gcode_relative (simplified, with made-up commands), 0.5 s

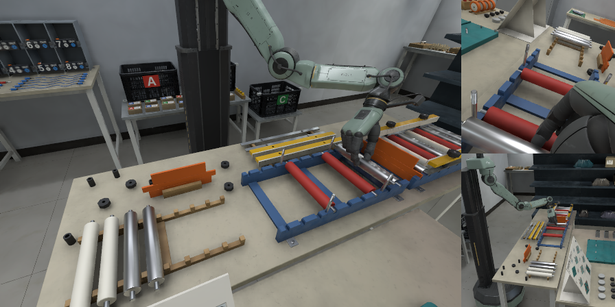R 660 229 81, 34 -1 -94, -8 -100 -2, 13, tips 22 35 148, 22 78 150, 8 54 76, -13 51 68. Base. Camera 937 -402 487, -71 38 -59, 46 89 2

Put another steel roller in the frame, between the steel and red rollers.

G91 G1 X-1.1 Y-1.2 Z-14.5 A0.1 B1.1 C0.0 S0.0
